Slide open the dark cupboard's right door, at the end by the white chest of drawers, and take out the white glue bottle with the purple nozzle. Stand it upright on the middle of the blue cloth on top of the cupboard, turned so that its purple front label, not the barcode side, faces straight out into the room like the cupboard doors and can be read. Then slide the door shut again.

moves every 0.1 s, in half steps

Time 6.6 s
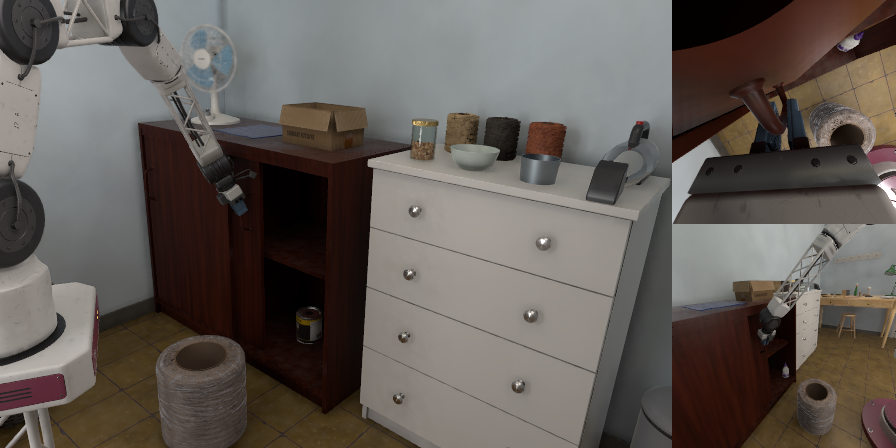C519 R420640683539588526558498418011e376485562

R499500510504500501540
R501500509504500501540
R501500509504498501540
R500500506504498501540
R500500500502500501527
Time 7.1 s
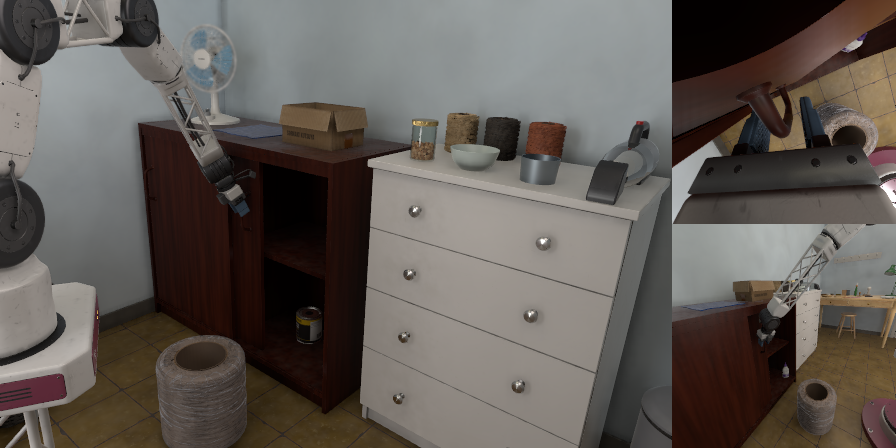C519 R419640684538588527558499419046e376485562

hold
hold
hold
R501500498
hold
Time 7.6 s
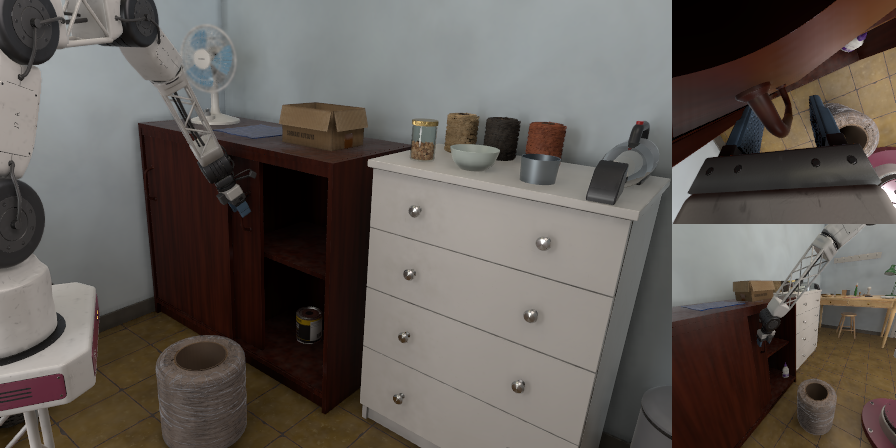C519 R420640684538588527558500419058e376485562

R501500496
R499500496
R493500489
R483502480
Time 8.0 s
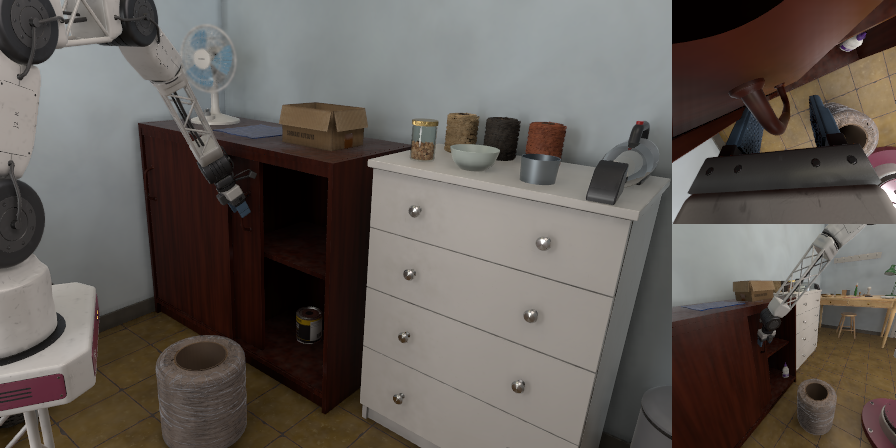C519 R419640683538588527558500419058e375485561

R470508461
R464518442500502500500
R483542436499510502500
R511570439499516502500
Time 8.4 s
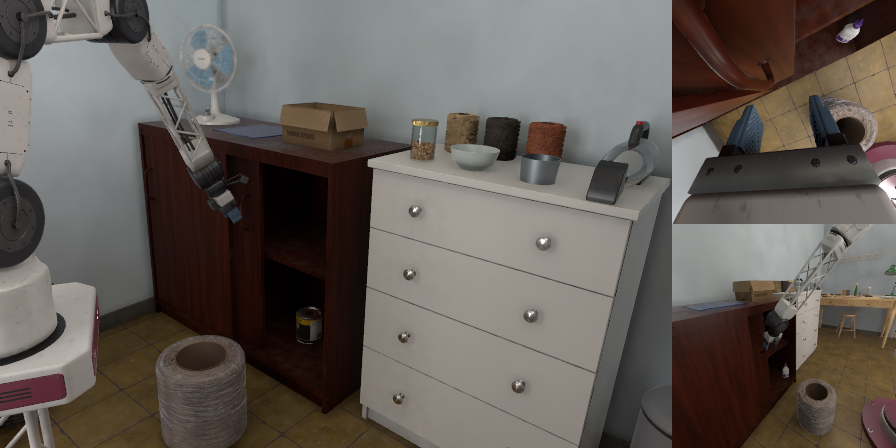C519 R414644672539588526556500417058e373484556

R537592445499520502500e520550509
R549592453500522500500
R555594459500524500500
R555594461499524502500
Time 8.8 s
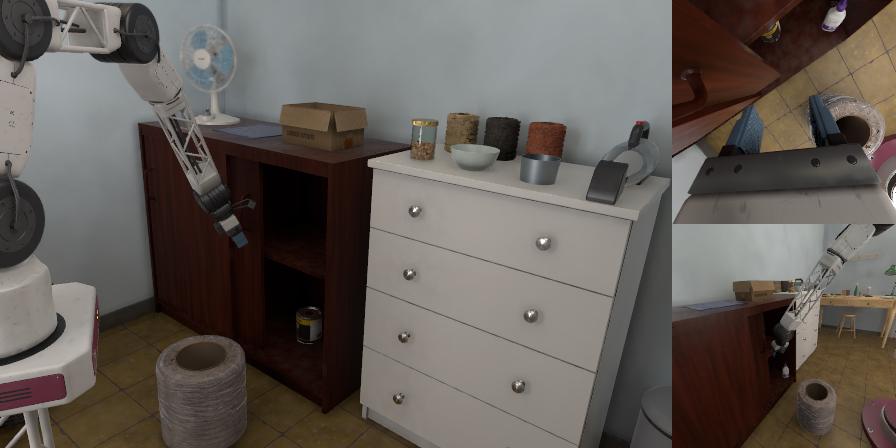C519 R423663662542589520542500409058e378496558

R558594462499522502500
R558592464500522500500
R559594466500522500500
R560592469500522500500
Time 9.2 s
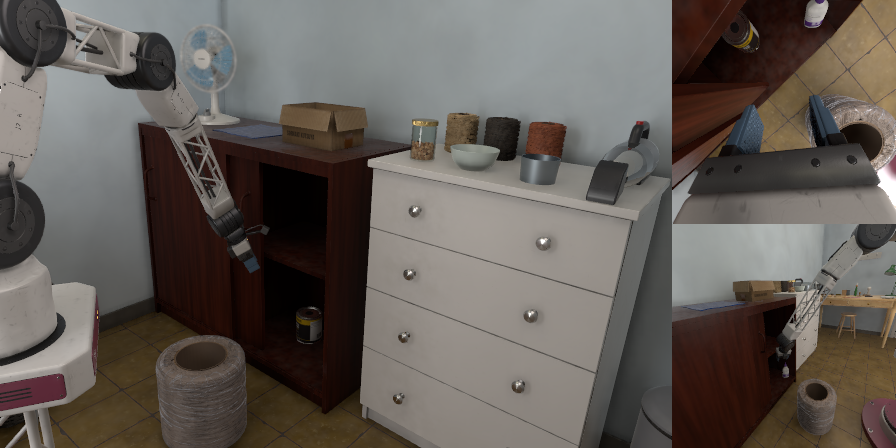C519 R435683654544589512527500404058e386511561

R562592470499522502500
R564592472499522502500
R563592474500522500500
R563590474500522500500
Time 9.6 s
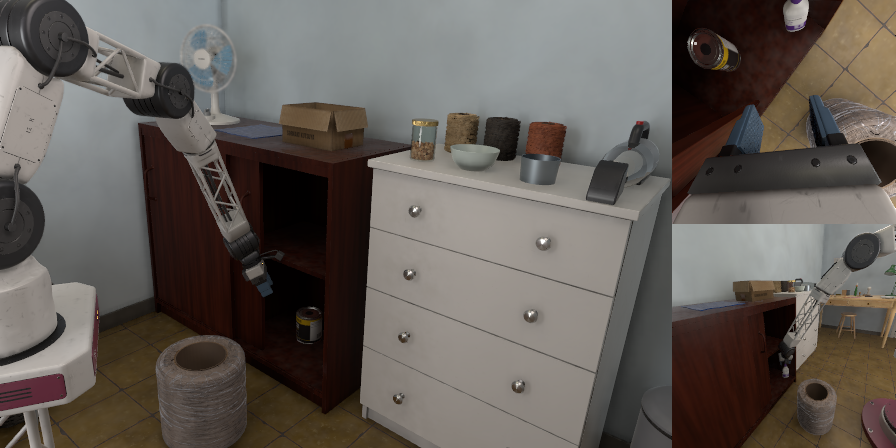C519 R448703648544590505510500401058e395528565

R557580478500518500500e543568516
R550570480500516500500
R533548488500512500500
R521528492
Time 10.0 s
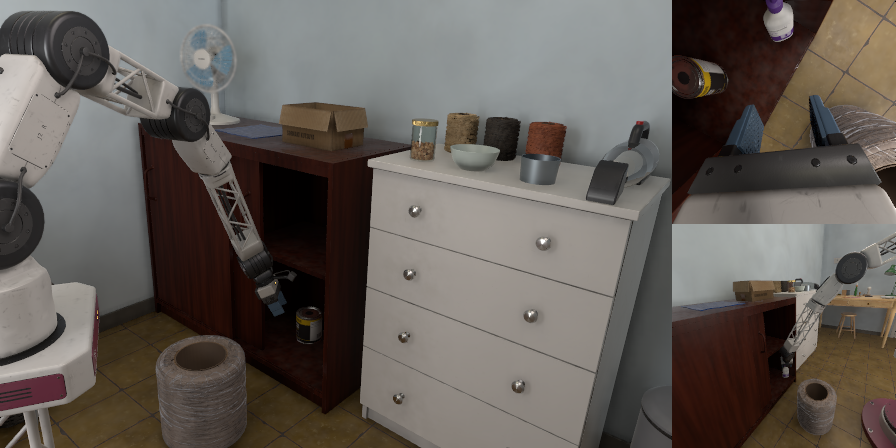C519 R459717644544590499498500400058e402541567

R509512497502502501500
hold
hold
hold
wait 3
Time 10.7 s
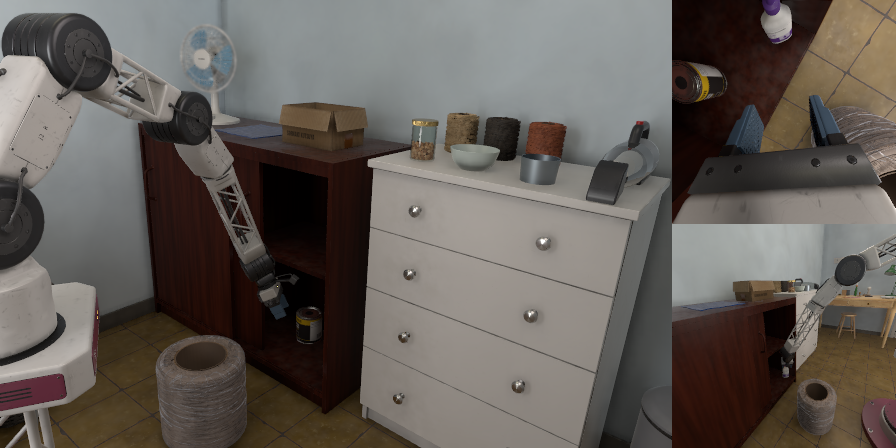C519 R460719644544590499497500400058e403542567

R497500501
hold
hold
hold
R508504501499502497500
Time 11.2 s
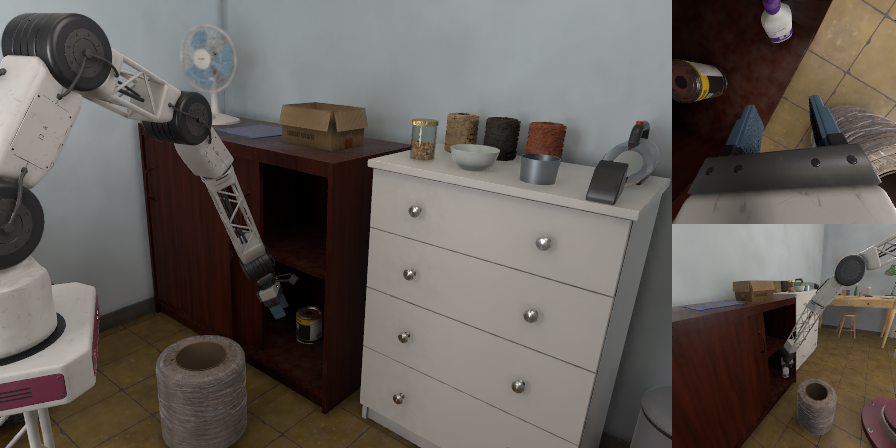C519 R460719644544590499497500400058e403542567

R516508503498506493500
R528518503497512489500
R541524505497516482500
R554530507495520477500
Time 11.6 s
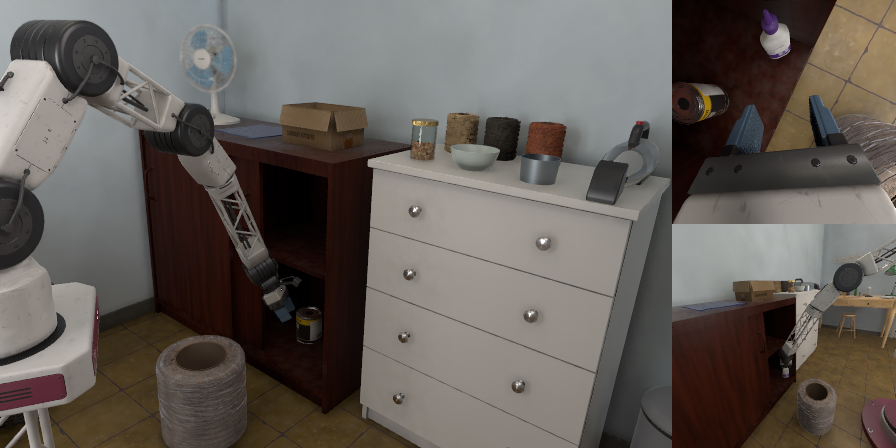C519 R467723645552585493488499401058e404549568

R563536507494524473500
R567538509492524472500
R565538508492524472500
R563534507494524473500e513598511
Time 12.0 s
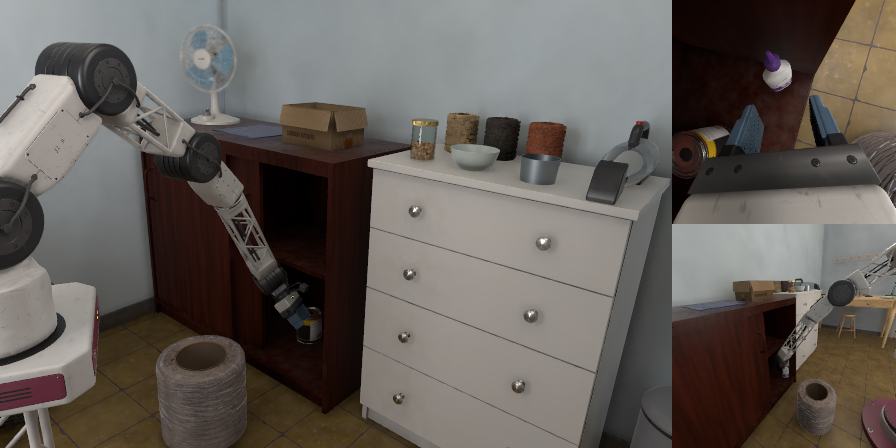C519 R480730647565573478470497405058e407567572

R561534507494522473500
R557530506493520475500
R549528505495518477500
R536522505495514484500
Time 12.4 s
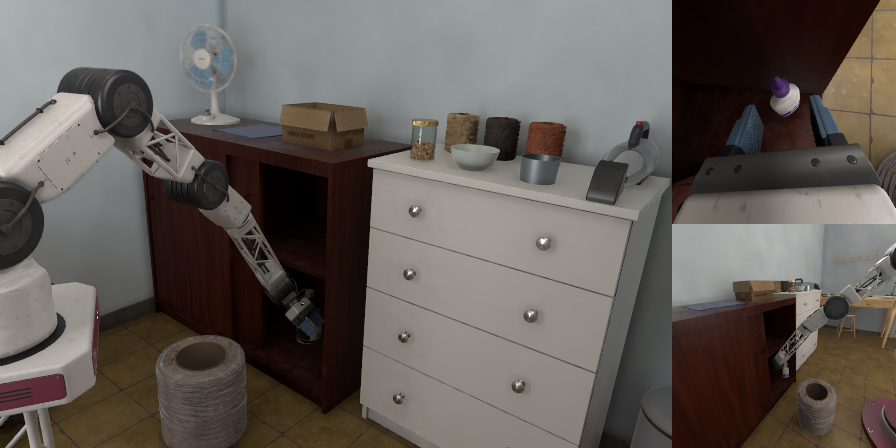C519 R491737648572560465456499410058e410586574

R524514504497510489500
R514506502
hold
hold
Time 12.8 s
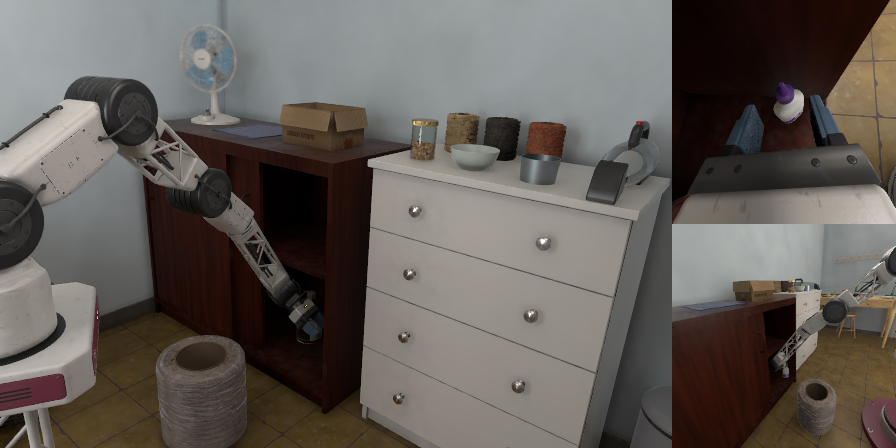C519 R494738648572558462454500411058e412591575

R506506496
R515512492
R528520486
R535524482
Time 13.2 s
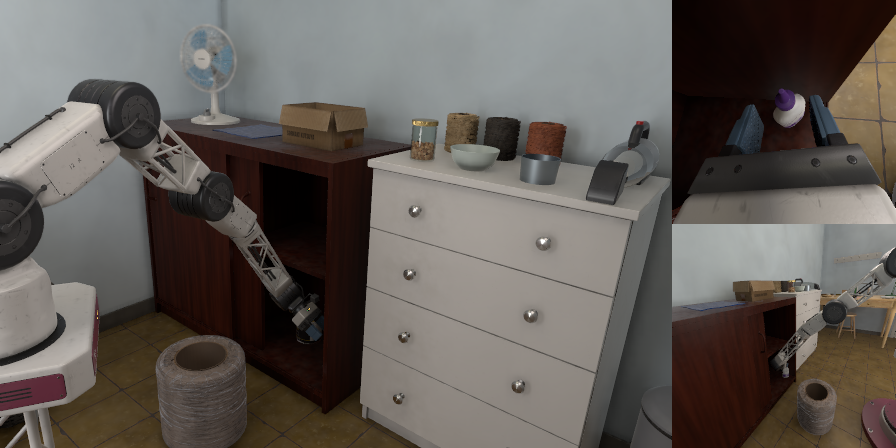C519 R498741646572558462454500411058e414593574

R539530477
R538530479
R532522485
R522516490
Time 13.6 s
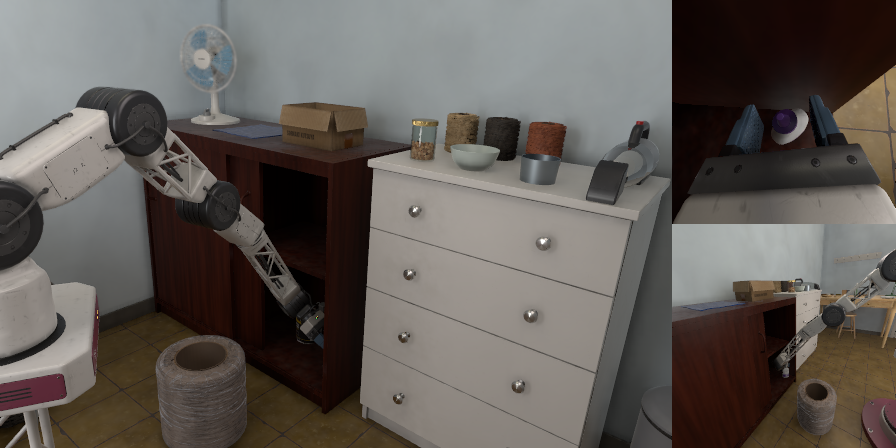C519 R505746642572558462454500411058e418599572

R510510495
R503502499
hold
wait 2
R500500500500500500460
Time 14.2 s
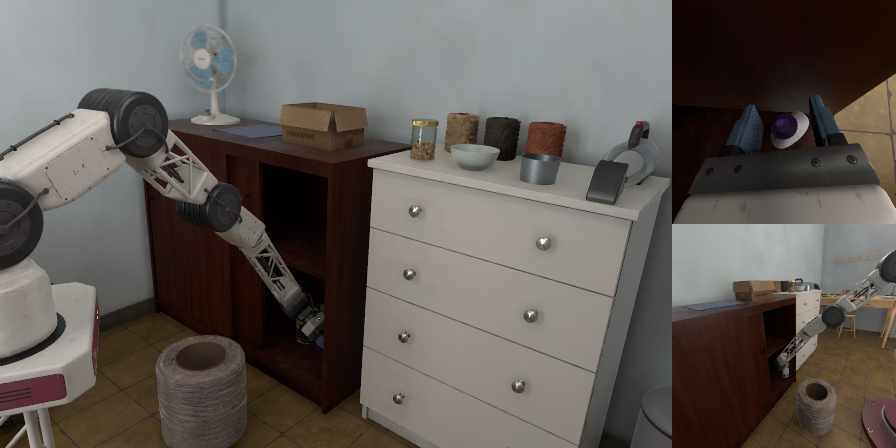C519 R506747642572558462454500411058e419600572

R500500500500500500460
R500500500500500500460
hold
R500500500498500499460
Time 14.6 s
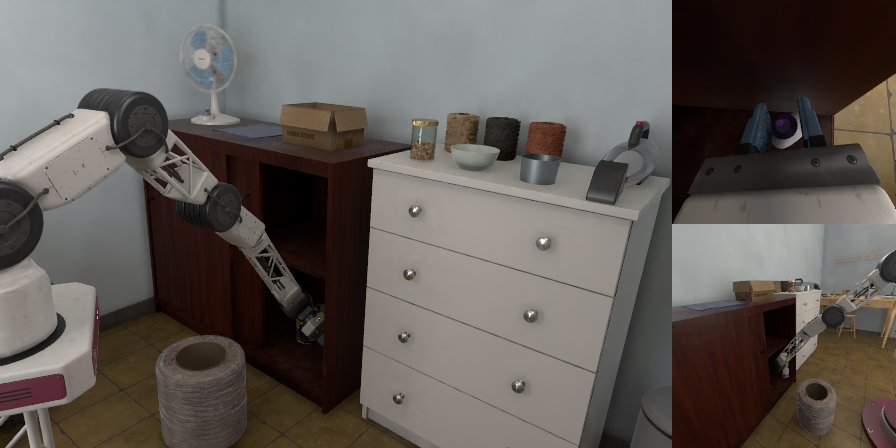C519 R506747642572558462454500411029e419600572

R500500500498500499466
R500500500500500500500
hold
R497496501
R491486501
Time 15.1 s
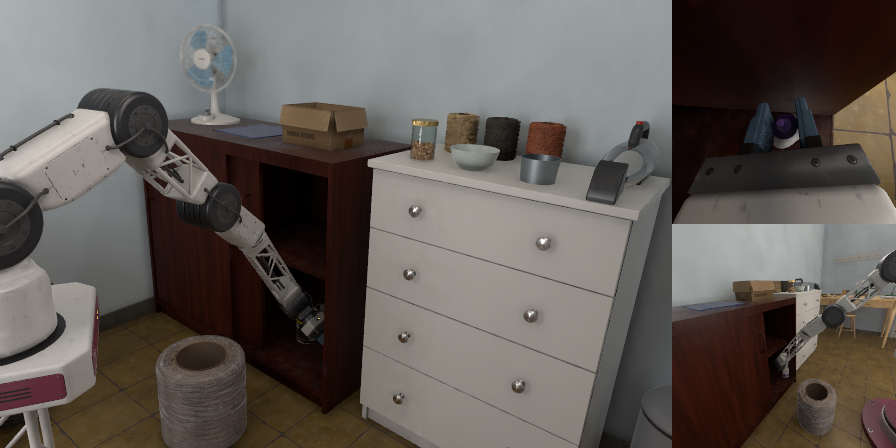C519 R505747642573557462454500411029e419600572

R477474493
R458468480
R438464470e473428500
R424458461e476404515
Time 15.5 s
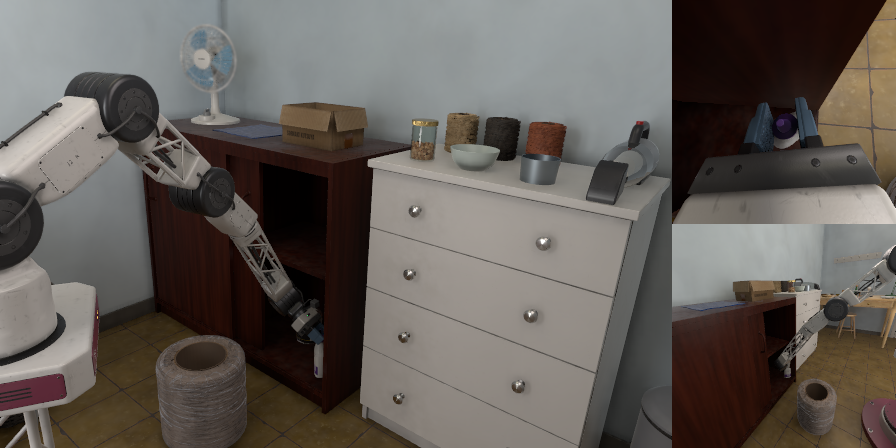C519 R495740637573557463454500411029e415589571

R420446462500500500500e472396514
R423436473500498500500
R430428484500498500500
R435416498500496500500
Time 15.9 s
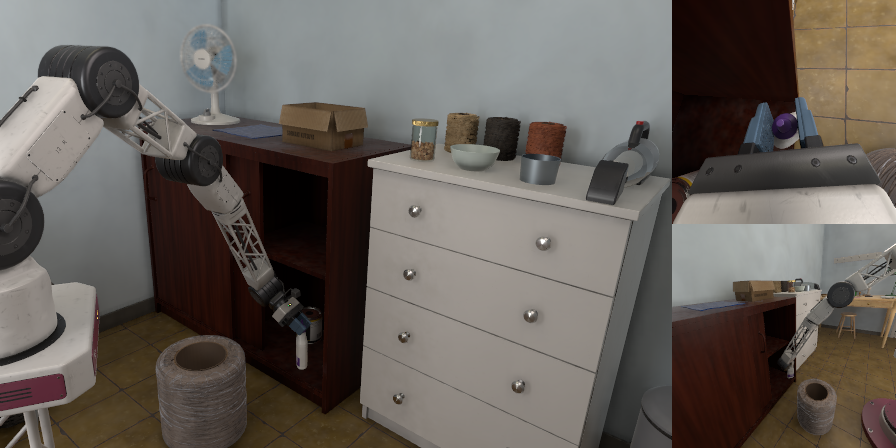C519 R480726632574558464456500410029e408569572

R440406510498494499500
R446400518498494499500
R448400519500494500500
R450398520500492500500
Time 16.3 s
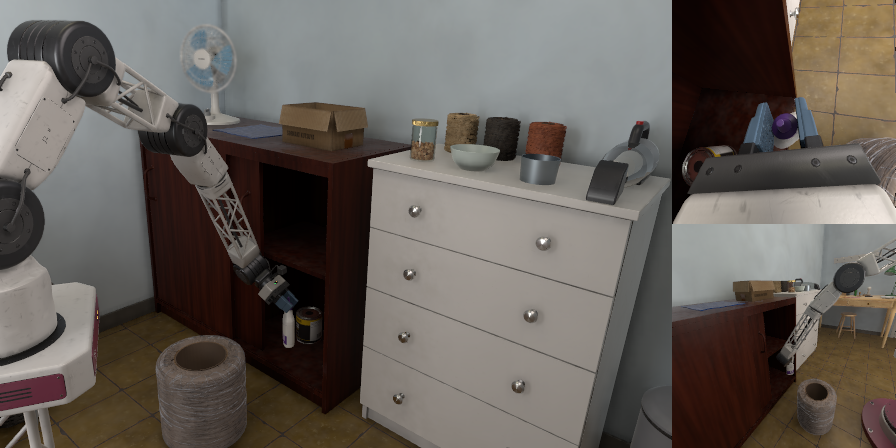C519 R468706635575557468461500408029e399550570

R449398521500492500500e463406492
R449398521500492500500e466406495
R449400521500492500500
R451398522500494500500
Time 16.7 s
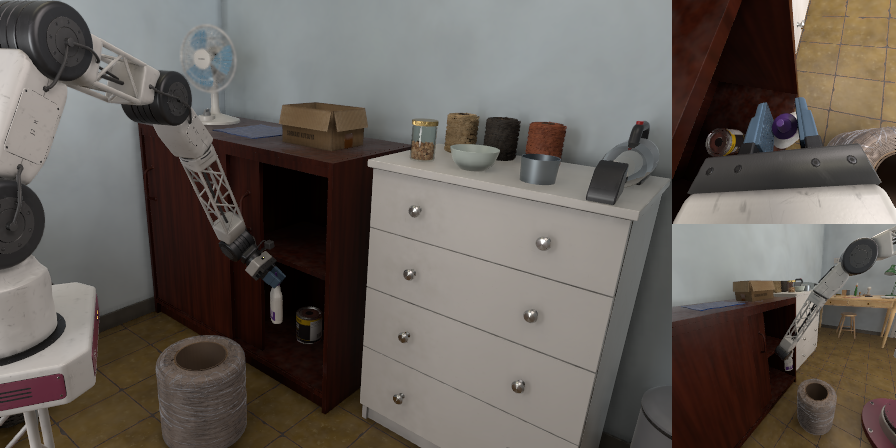C519 R457685639577557473467500406029e391531568

R451398522500494500500
R449398521500492500500
R451400522500492500500
R452398525498492499500
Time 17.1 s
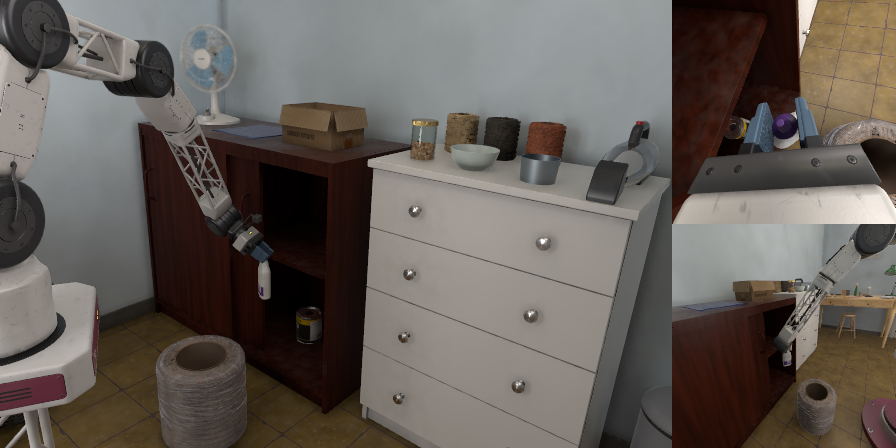C519 R447664644579558478472500404029e382514563

R454398525498492499500
R452400527500492500500
R454400527500494500500
R455400528500494500500
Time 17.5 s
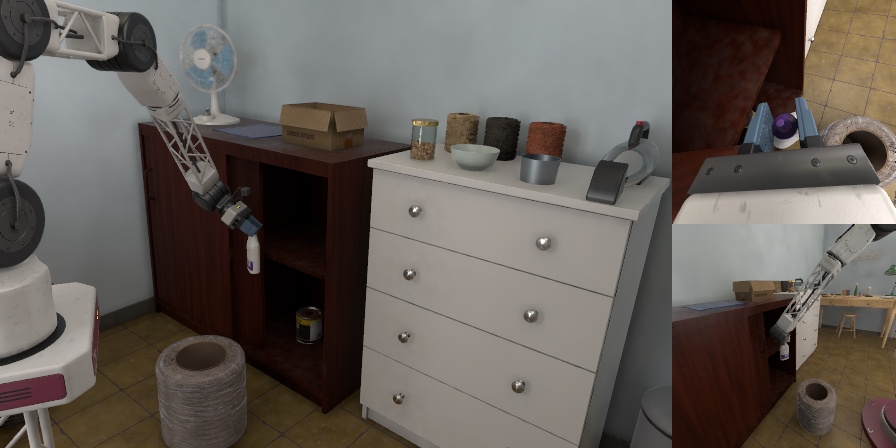C519 R437643650580557482478500402029e375499557

R455400528500492500500
R457400530500492500500
R456398532500492500500
R458400533500494500500
